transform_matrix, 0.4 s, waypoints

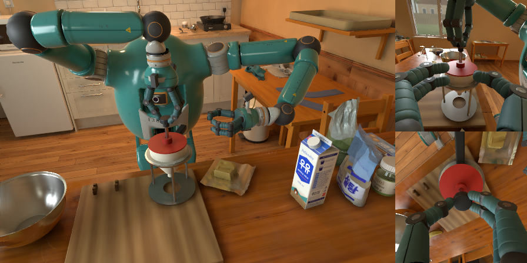R 418 -17 284, 0 0 -100, 49 87 0, 22, tips 0 -19 145, 12 19 146, -12 21 146. L 422 109 250, -2 -100 1, -100 2 -2, 34, tips 0 27 130, 12 -25 131, -12 -25 131. Base. Camera 1076 -58 609, -85 17 -50, 21 98 -3
right matrix: -0.872 0.490 -0.002 0.418 0.490 0.872 0.002 -0.017 0.003 0.001 -1.000 0.284; gripper: 0.022; thumb: 0.000 -0.019 0.145; index: 0.012 0.019 0.146; middle: -0.012 0.021 0.146
left matrix: -0.016 -1.000 -0.023 0.422 0.009 0.023 -1.000 0.109 1.000 -0.016 0.009 0.250; gripper: 0.034; thumb: 0.000 0.027 0.130; index: 0.012 -0.025 0.131; middle: -0.012 -0.025 0.131
base: 0.000 0.000 0.000

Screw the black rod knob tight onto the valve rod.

right matrix: -0.156 0.988 0.003 0.421 0.988 0.156 0.003 -0.017 0.003 0.003 -1.000 0.278; gripper: 0.007; thumb: 0.000 0.007 0.133; index: 0.012 0.000 0.139; middle: -0.012 -0.001 0.138
left matrix: -0.015 -1.000 -0.023 0.423 0.009 0.023 -1.000 0.110 1.000 -0.015 0.009 0.250; gripper: 0.035; thumb: 0.000 0.026 0.130
